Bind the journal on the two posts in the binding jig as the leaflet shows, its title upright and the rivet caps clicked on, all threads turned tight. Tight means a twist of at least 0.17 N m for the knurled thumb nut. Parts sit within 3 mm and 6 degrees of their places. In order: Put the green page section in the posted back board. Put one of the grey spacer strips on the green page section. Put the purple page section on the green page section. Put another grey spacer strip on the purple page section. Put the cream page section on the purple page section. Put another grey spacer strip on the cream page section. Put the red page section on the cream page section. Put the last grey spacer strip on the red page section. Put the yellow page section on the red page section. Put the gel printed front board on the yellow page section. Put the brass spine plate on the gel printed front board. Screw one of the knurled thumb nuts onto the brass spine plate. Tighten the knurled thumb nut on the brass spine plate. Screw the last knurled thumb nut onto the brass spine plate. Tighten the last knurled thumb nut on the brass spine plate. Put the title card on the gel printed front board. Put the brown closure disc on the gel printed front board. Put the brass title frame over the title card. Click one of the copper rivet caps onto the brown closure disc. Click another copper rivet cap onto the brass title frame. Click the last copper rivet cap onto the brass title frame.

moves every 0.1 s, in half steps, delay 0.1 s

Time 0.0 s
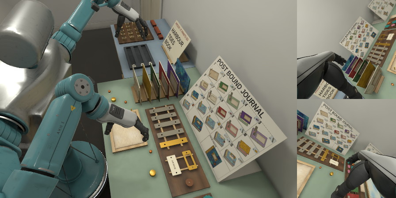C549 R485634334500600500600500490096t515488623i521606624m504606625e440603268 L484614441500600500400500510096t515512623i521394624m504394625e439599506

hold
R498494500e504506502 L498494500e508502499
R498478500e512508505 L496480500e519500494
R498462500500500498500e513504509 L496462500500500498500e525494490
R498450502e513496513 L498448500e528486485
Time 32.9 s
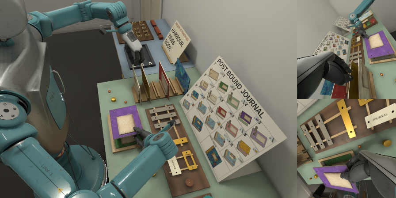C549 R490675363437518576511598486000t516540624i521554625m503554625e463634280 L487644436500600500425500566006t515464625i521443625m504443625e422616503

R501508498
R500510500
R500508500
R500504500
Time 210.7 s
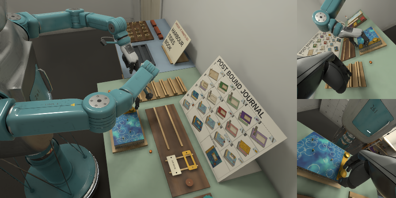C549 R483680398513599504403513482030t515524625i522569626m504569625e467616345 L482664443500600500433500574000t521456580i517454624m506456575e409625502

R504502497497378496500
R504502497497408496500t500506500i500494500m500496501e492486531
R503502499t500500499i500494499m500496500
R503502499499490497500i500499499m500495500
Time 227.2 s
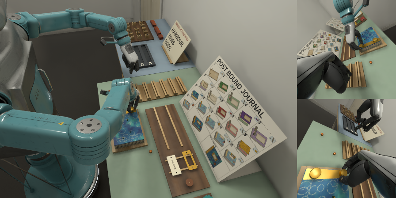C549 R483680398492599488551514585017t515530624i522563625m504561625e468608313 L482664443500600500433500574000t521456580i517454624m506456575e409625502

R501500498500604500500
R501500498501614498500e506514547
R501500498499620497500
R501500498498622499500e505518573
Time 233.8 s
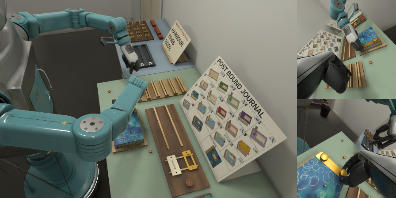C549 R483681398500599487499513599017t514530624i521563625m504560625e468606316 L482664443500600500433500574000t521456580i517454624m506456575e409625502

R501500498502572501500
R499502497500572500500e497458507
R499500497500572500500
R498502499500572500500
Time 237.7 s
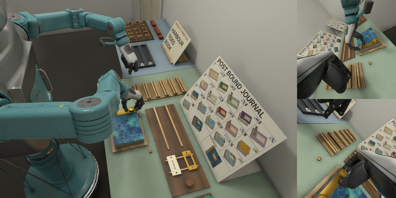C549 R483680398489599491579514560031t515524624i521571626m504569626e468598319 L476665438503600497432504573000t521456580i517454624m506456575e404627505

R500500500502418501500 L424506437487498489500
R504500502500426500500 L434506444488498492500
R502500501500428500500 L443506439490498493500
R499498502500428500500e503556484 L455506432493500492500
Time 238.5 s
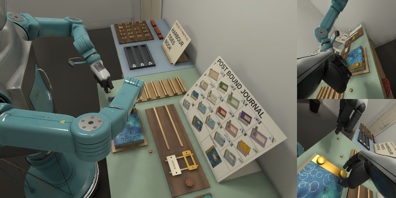C549 R483680398503599486476514596032t515524624i521570626m504570626e468615317 L455667407516597484432523569000t521456580i517454624m506456575e407642495

R499500497500382500500 L543520383
R497500501500380500500 L540532402e552524410
R497500501499378497500 L526550441
R498500499499378497500e493488594 L513560477
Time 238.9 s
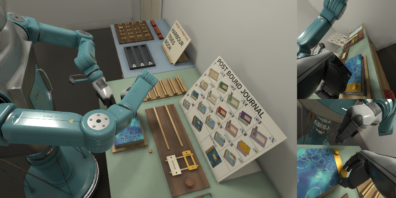C549 R483680398512599496407513535032t515523624i521570626m504570626e468619334 L463674384516597483432524569000t521456580i517454624m506456575e418648477

R501500498499378497500 L504554497
R503500499497386501500e484482583 L501536503
R505504498492410512500 L501524503
R506506501490438517500t501504500i500495500m500496500 L500516500
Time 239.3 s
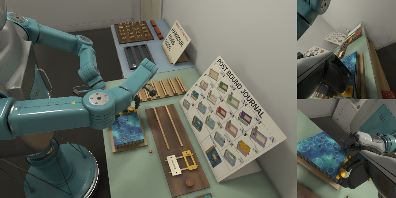C549 R483680398510599505407511465032t515524624i521570626m504570626e464617352 L464682383517597483432524569000t521456580i517454624m506456575e415651477

R504506502492468512500t501505500i500494500m500495500
Ri500494500m500495500
R505502498499500497500t500504500i500494500m500494500 Li500498501
R503502499499504497500t500499500i500494500m500494500
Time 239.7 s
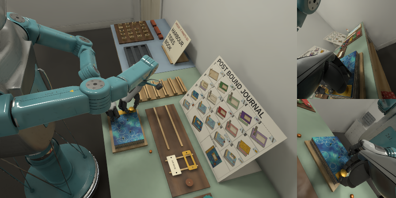C549 R483681398501600502415502447023t515527624i521565626m504565626e461618359 L464682383518597482432525569000t521456580i518454624m506456575e415652477

R503502499i500498500m500494500 L499512502i499497501
R504502500499510497500i500499499m500494500 Li499496501
R504502500499528497500m500494500
R504502500501548498500t500502500i500496499m500499499 Li499496501
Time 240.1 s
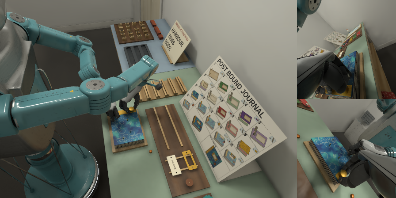C549 R483681398502600501412502452020t515526624i521564626m504559626e462619358 L464682383518597482432525569000t521456580i517454624m506456575e415652477

R504502500501558498500t501510498i500491498m500497498
R504502500500562500500t502518495i499487496m500495497 Li499495502
R504502500500562500500t502521493i499485495m500492496
R504502500500562500500
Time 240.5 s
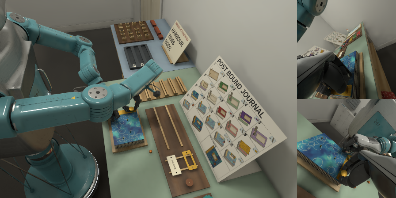C549 R483681398502600500400502491016t514529624i521561625m504559626e465621349 L464682383518597482432525569000t521456580i517454624m506456575e415652477

R504500500502564501500t503520494i499485495m501491496e514504434 Li499495502
R504500500501564503500 Li499496501
R504500500501564503500
R503500499503564504500 Li499495502
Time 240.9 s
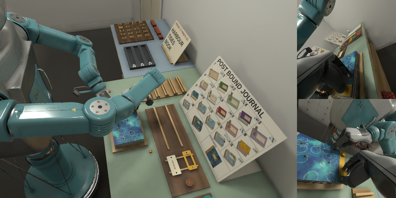C549 R483681398500600499406501535015t514529624i521561625m504558625e467622336 L464682383517597482432525569000t521456580i517453624m506456575e415652477

R504500497504564502500e503502424 Li499494502
R504500497504562502500
R504500497504562502500
R504500497502564501500 Li499494502
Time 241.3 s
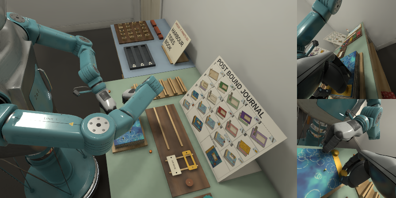C549 R483681398499600502435498576015t514529624i521561626m504559625e467623321 L464682383517597482432525569000t521456580i517453624m506456575e415652477

R504500497502564501500
R504500497502564501500e492482443
R502500496500564500500t505520494
R502500496500564500500
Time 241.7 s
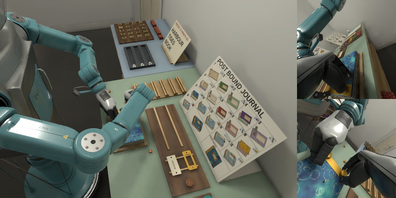C549 R483681398499600502469498595015t513529624i521561626m504559625e466620310 L464682383517597482432525569000t521456580i517453624m506456575e415651477

R502500496502562501500
R502500496500562500500 Li499494502
R502500496500564500500
R501500498500556500500
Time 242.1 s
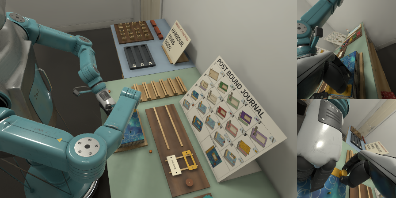C549 R483681398500600502514498599015t514530624i521561626m504559626e465615305 L464682383517597482432525569000t521456580i517452624m506456575e415652477

R501500498503534499500
Rt506519494i499484494
hold
Li499495502
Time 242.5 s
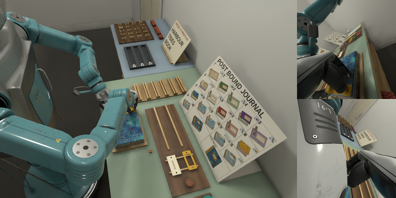C549 R483681398501600503534497594015t514529624i521561626m505559626e465616304 L464682383517597482432525569000t521456580i517453624m506456575e415652477

Rt504513497i499490497m500494498
Rt501503499i500498499m500499499 Li499494502
Rt500499500i500501500m500501500
R501500498t500499500i500501500m500501500
Rt500498500i499502500m500502500
Rt500497500m500502500
Rt500493500i499508499m500509499
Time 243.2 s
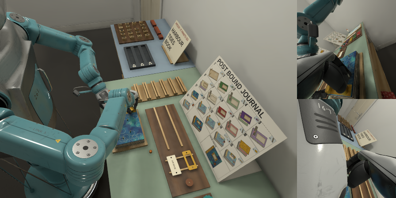C549 R483681398501600503534497594021t514527624i521564626m504562626e465616304 L464682383517597482432525569000t521456580i517452624m506456575e415652477

Rt501495500i500508499
Rt501498500i500506499
Rt501501500i500501500
hold
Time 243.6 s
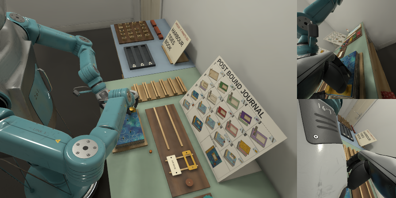C549 R483681398501600503534497594033t514523624i521571625m504570625e465616304 L464682383517597482432525569000t521456580i517452624m506456575e415652477

hold
hold
R502500501485470504500
R503498504471438504500
R502494505471420504500
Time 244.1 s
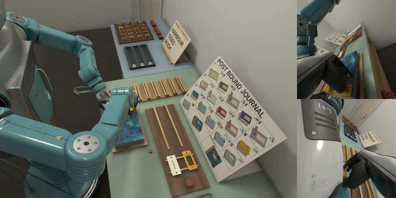C549 R483681398501599490506510599032t515523624i521570625m504570625e467612309 L464682383517597482432525569000t521456580i517452624m506456575e415651477

R498496504484410501500
R497498501496402500500
R498500499500398500500
R498500499500396500500
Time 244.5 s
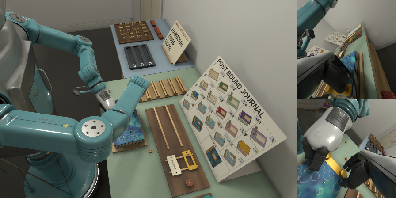C549 R483680398508599488448514584032t515523624i521570625m504570625e468616321 L464682383517597482432525569000t521456580i517452624m506456575e415652477

R501502498500396500500e503508577
R501502498500396500500
R501500498498396499500
R501502498498396499500e491494580
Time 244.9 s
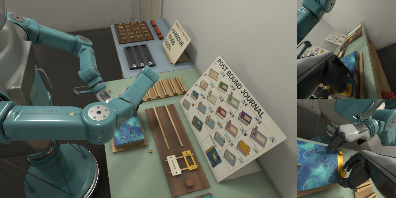C549 R483680398513599498402513517032t515523624i521570625m504570625e468618336 L464682383517597482432525569000t521456580i517452624m506456575e415652477

R502502496499396497500
R504502497499402502500
R505506498494418513500 Li499495501
R506510501490440517500t501504500i500497500m500497500
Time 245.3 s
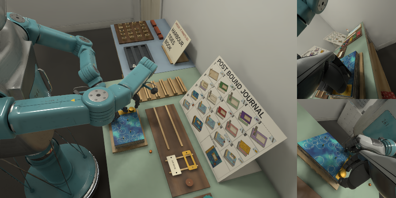C549 R483680398508600504409509459032t515523624i521570625m504570625e464618352 L464682383518597482432525569000t521456580i517452624m506456575e415652477

R504506500492470512500t501505500i500496500m500495500 Li499494501
Ri500496500 Li498491502
R504502497t500504500i500495500m500495500 Li498490502
R503502499498502499500t500499500i500495500m500495500 Li499497501
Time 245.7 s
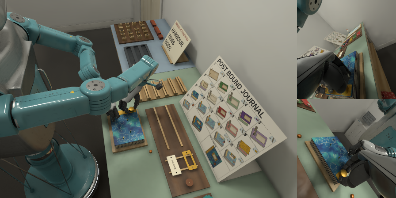C549 R483681398502600502415503447023t515527624i521566625m504565625e461619358 L464682383517597482432525569000t521456580i517451624m506456575e415652477

R502502501i500495500 Li500499501
R502502501500508500500i501500500m500495500 Li500501500
R503502499501522498500i500501500m500495500 Li500502500
R503502499500536500500m500495500 Li500503499
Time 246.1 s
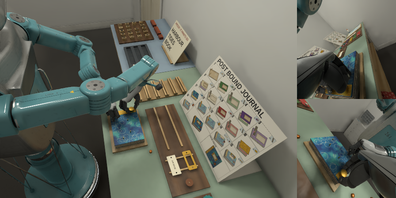C549 R483681398502600501411503454021t515526624i522564625m504560626e462619358 L464682383518597482432525569000t521456580i517452624m506456575e415652477

R502502501500542500500t501507499i499494499m500498499e509498476 Li501504499
R502502501500546500500t501517495i499487496m500495497 Li500501500
R503502499500548500500t502526492i499482494m500492496 Li501505498
R502500501500548500500t503524492m500491496 Li501504498
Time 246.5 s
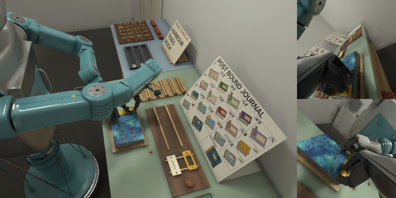C549 R483681397502600500401502484017t514529624i521561625m504560625e464619352 L464682383518597482432525569000t521456580i517453624m506456575e415652477

R502500501500546500500t504524492i499484494m501490496 Li501505498
R504500502502546501500t506524492
R504500502502548501500
R504500502502548501500e508500451 Li501508496
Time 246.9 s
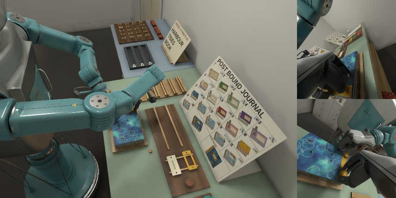C549 R483681397502600499402502517016t512530624i522561625m505560625e466621343 L464682383518597482432525569000t521456580i518454624m506456575e415652477

R504500502501548503500 Li501508497
R504500502501548503500
R504500502504548502500t508524491 Li501507497
R504498500504548502500
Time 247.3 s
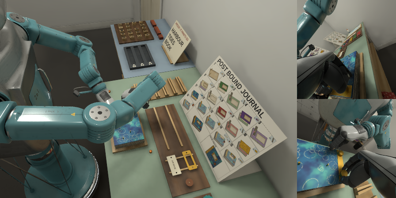C549 R483681398500600500413500549015t512530624i522561625m505560626e467622332 L464682383518597482432525569000t521456580i518457623m506456575e415652477

R504498500504548502500e502498445
R502498501502542501500
R502498501502526501500t509523492i498483494m500489495 Li501504498
hold
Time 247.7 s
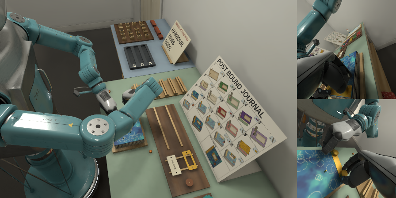C549 R483681398498600501430498571015t512530624i522561625m504561626e467622323 L464682383518597482432525569000t521456580i518459622m506456575e415652477

Li501503498
hold
R504498502500506500500
R504498502500524500500
